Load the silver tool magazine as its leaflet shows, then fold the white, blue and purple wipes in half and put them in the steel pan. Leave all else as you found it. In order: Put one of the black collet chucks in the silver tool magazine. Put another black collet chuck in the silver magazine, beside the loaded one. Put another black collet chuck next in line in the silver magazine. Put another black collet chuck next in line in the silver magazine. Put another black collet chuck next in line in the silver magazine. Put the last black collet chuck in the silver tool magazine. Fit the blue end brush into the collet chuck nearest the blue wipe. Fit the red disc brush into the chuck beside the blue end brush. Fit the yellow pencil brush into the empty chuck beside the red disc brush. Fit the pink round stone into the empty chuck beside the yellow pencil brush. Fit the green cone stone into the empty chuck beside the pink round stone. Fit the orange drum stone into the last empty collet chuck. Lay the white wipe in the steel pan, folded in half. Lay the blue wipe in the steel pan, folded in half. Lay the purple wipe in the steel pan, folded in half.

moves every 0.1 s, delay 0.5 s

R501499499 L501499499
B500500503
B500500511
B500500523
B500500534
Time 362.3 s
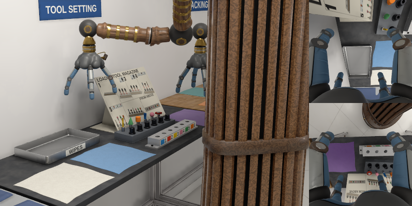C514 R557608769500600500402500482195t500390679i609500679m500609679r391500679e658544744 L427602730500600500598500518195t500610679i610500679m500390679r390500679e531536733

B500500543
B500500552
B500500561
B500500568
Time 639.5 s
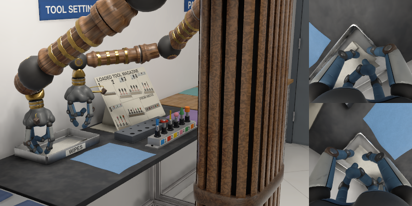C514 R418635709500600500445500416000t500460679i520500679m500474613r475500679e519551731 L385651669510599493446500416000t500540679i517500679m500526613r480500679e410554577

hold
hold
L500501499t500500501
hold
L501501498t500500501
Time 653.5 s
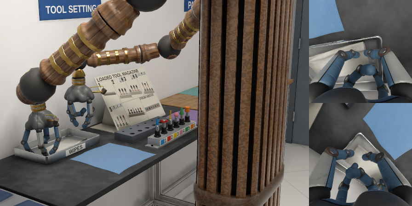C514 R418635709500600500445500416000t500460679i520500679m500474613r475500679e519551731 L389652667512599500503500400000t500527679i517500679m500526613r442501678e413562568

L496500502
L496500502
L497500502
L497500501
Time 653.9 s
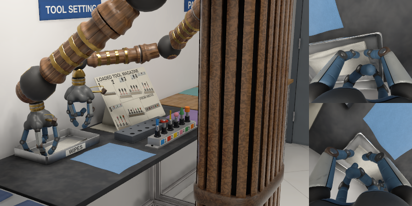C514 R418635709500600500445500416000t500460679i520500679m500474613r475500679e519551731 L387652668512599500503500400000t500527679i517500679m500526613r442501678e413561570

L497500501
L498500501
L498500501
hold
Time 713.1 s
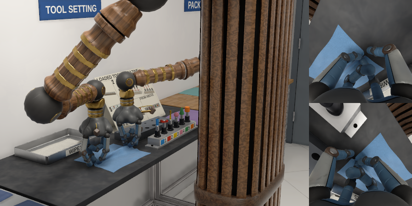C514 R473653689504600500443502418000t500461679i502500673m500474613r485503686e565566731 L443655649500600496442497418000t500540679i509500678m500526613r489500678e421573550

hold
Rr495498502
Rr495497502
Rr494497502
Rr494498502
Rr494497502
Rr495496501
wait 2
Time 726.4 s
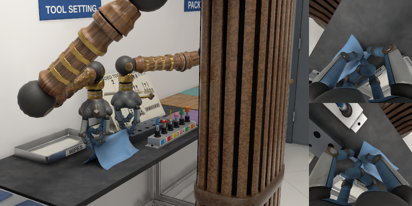C514 R471635690501600502443502418000t500461679i514500679m500474613r494500675e564561735 L443635649500600496442497418000t500540679i509500677m500526613r489500678e416568551

R494483499 L494483498
R491483498 L492484498e490489501
R488485498500499501500 L489485498500499500500e484482500
R487487498 L487486497501499500500e481477499
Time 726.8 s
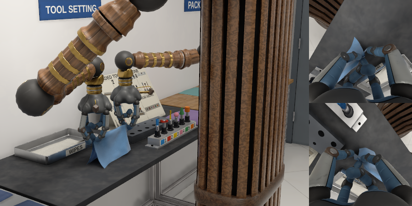C514 R470630690501600502443502418000t500461679i514500679m500474613r494500675e563559736 L443630649500600497442498418000t500540679i509500677m500526613r489500678e414567550

R485488497 L485488497e485481497
R484489498 L484489497
R484491497 L484491497501499500500
R484492497500499500500 L484492497
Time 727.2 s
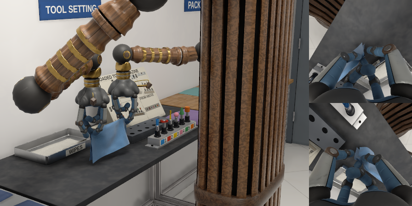C514 R468624690501600501444501417000t500461679i514500679m500474613r494500675e560558737 L440624648500600498443498418000t500540679i509500677m500526613r489500678e412565550

R484492498 L484492497
R485492498 L485492498
R487493498500500501500 L487493498
R488494498 L488494498501499500500
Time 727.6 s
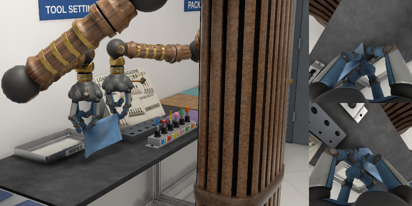C514 R460618690501600501444501417000t500461679i514500679m500474613r494500675e551556738 L433618648500600499444499417000t500540679i509500677m500526613r489500678e406556548

R489494498500499501500 L489495498
R491495498 L490495498
R492495499 L492495498
R494496499 L495496498
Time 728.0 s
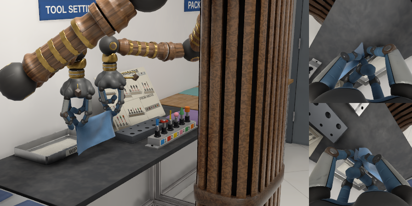C514 R454615690501600501445501417000t500461679i514500679m500474613r494500675e545555738 L426615647500600499444500417000t500540679i509500677m500526613r489500678e404554546

L498498499
R500499499
hold
hold
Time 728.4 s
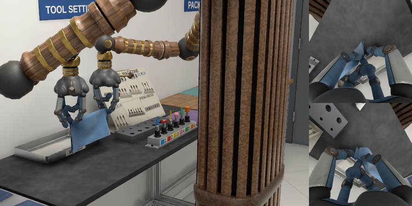C514 R449613689500600500446500416000t500461679i514500679m500474613r494500675e540554737 L421613647500600500445500416000t500540679i509500677m500526613r489500678e403553545

hold
hold
hold
hold
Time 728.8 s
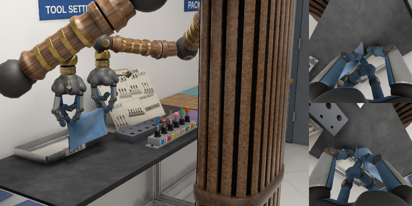C514 R447612689500600500446500416000t500461679i514500679m500474613r494500675e538554737 L419612647500600500445500416000t500540679i509500677m500526613r489500678e403552544

hold
hold
hold
hold
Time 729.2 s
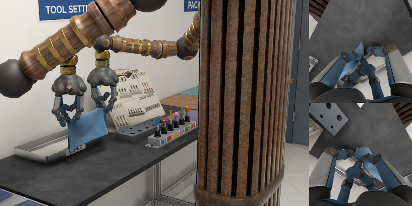C514 R447612689500600500446500416000t500461679i514500679m500474613r494500675e538554737 L419612647500600500445500416000t500540679i509500677m500526613r489500678e403552544

hold
hold
R498499501 L497499501501500501500
R494499504500500501500 L494499503
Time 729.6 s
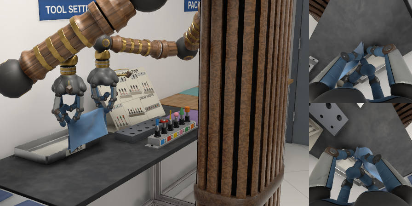C514 R447612689500600500446500416000t500461679i514500679m500474613r494500675e538554737 L419612647500600500445500416000t500540679i509500677m500526613r489500678e403552544

R491499505501500502500 L491499505501500502500
R489499506501500502500 L489500506501500502500
R487499508501500502500 L488499507501500502500
R486499509502500503500 L486499509502500502500
R485499509502500503500 L484499510502500503500
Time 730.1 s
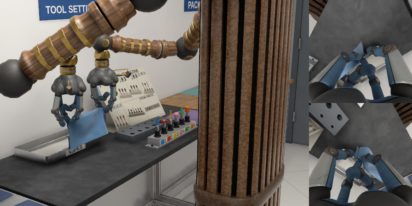C514 R445612690499600500446500416000t500461679i514500679m500474613r494500675e538553737 L418612648499600501445500416000t500540679i509500677m500526613r489500678e402552544

R483499510502500503500 L483499511502500503500e495492508
R481499511502500503500 L481499511502500503500
R480499512502500503500 L480499512502500504500
R480499513502500504500 L480499512503500504500
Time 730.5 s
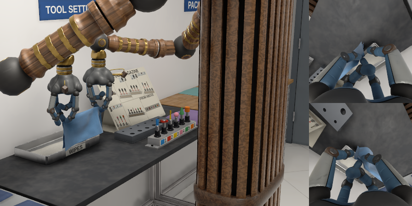C514 R440612693497600502446500416000t500461679i514500679m500474613r494500675e536552737 L413612651497600502445500416000t500540679i509500677m500526613r489500678e402551546

R479499513502500504500 L479499513503500504500
R479499513502500504500 L479498513503500504500
R478499513502500504500e489493500 L478499513502500503500
R479499513503500504500e488492500 L478499513502500504500
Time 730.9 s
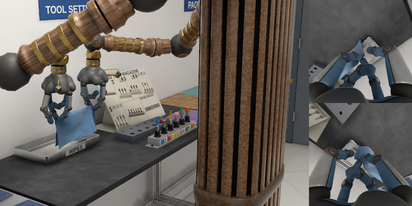C514 R431612699493600505446500416000t500461679i514500679m500474613r494500675e531550737 L403612657492600505445500416000t500540679i509500677m500526613r489500678e400548550

R478500514503500504500e489495498 L478500513503500504500
R479501513502500504500e489497497 L479501513503500504500
R479502512502500504500e489497497 L480502513503500504500
R480502512503500504500e489497497 L480502513503500504500
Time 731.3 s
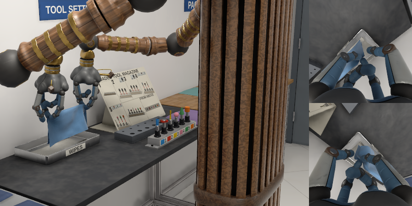C514 R421612706488599508446500416000t500461679i514500679m500474613r494500675e527548737 L393612664488599508445500416000t500540679i509500677m500526613r489500678e399546553

R481503512503500504500e490498496 L480503511502499504500
R482505511502500504500e491500495 L482505511502500503500
R484507510502500504500e491501495 L485507510503500503500
R487510507502500504500e493503495 L487510507503500503500
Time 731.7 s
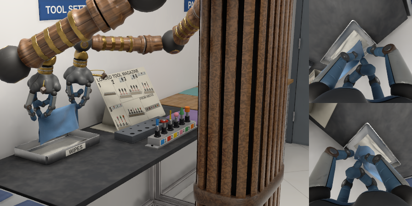C514 R411613712483598511446500416000t500461679i514500679m500474613r494500676e522546737 L384613670483598512445500417000t500540679i509500677m500526613r489500678e398544557

R491512505 L491512505502500503500
R495514503501500502500 L495513503502500503500
R498513501502500503500 L498512502
R500510499 L499511500501500502500
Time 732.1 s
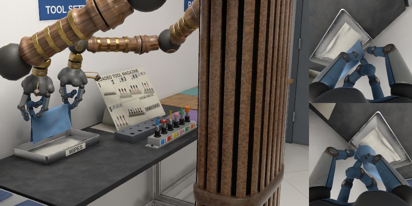C514 R402616718478597514446500416000t500461679i514500679m500474613r494500676e519545735 L375615676478597514445500416000t500540679i509500677m500526613r489500678e399543561

R501507499501500502500 L501508499501500502500
R501505499 L501504499
hold
hold
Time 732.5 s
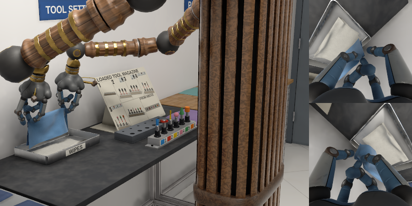C514 R399621720476596516446500416000t500461679i514500679m500474613r494500676e518547734 L372621678476596516445500416000t500540679i509500677m500526613r489500678e400545562

L501499499
hold
hold
hold
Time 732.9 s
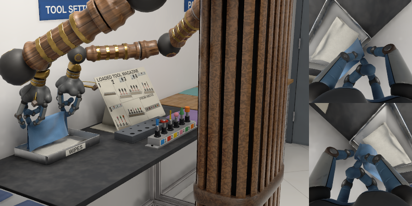C514 R399624720474595517446500416000t500461679i514500679m500474613r494500676e519549733 L371624678474595517445500416000t500540679i509500677m500526613r489500678e401547562

hold
hold
hold
hold
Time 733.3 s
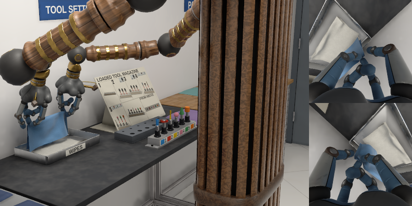C514 R399624720474595517446500416000t500461679i514500679m500474613r494500676e519549733 L371624678474595517445500416000t500540679i509500677m500526613r489500678e401547562

hold
hold
hold
hold
hold
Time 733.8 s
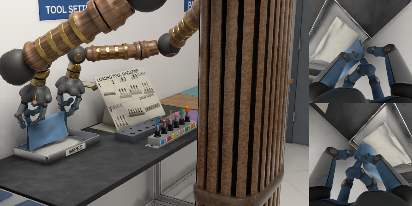C514 R399624720474595517446500416000t500461679i514500679m500474613r494500676e519549733 L371624678474595517445500416000t500540679i509500677m500526613r489500678e401547562

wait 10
L501500499
R501501499 L502502499
R502504499 L502504498
R503507498 L503506497
R504509498 L505507497e501501502
R505510497499500499500 L506509496500500499500
R506510496499501498500 L506509495499500498500
R507510495498501496500 L508510495497500496500
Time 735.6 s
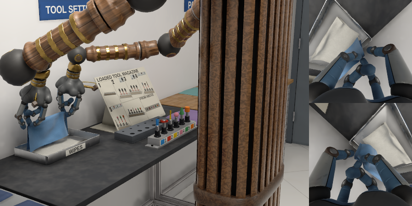C514 R399625720474595517446500416000t500461679i514500679m500474613r494500676e519550733 L372625678474595517445500416000t500540679i509500677m500526613r489500678e401547562

R508511494497500495500 L508510495497500495500
R508510494497499495500 L508510495497500495500
R509510494497500495500 L508510494497500495500
R509508494497500495500 L509509494497500495500
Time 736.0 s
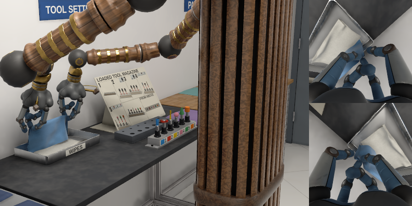C514 R401630719475596516446500416000t500461679i514500679m500474613r494500676e520552731 L374629676475595517445500416000t500540679i509500677m500526613r489500678e402549561

R509507494497500495500 L508508494497500495500
R509507495497500496500e494498498 L508507495497500496500
R508506495498500496500 L507506496498500497500
R506504497498500497500 L506505496498500497500
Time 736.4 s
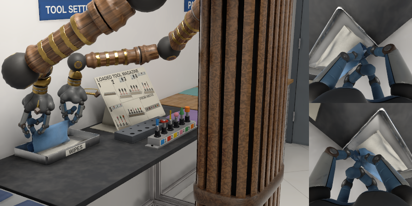C514 R404634717482598512446500416000t500461679i514500679m500474613r494500676e519553730 L377633675482598512445500416000t500540679i509500677m500526613r489500678e403550563

R504503497498500498500 L504503497
R503502498 L503501498499500499500
hold
hold
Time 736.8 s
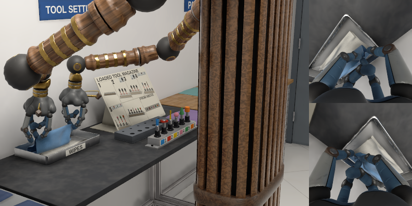C514 R408638714489599507446500416000t500461679i514500679m500474613r494500676e517553729 L380638672489599508445500416000t500540679i509500677m500526613r489500677e404551564

hold
hold
hold
hold
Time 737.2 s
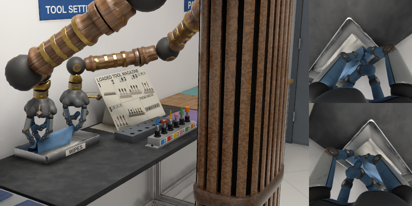C514 R409640713491599505446500416000t500461679i514500679m500474613r494500676e517553729 L381639671491599506445500416000t500540679i509500677m500526613r489500677e404552565

hold
hold
hold
hold
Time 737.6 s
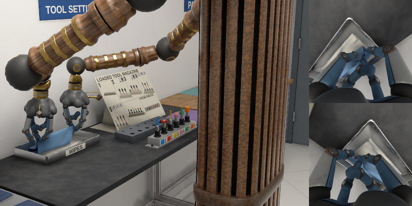C514 R409640713491599505446500416000t500461679i514500679m500474613r494500676e517553729 L381639671491599506445500416000t500540679i509500677m500526613r489500677e404551565

hold
R503499498500500499500 L503500498500500499500
R505500497499500498500 L505500497499500498500
R507501496499500498500 L506501495498500498500
R508501495498500497500 L507501495498500497500
R509501494498500496500 L509502494498500496500
R510502493498500496500 L510502493498500496500
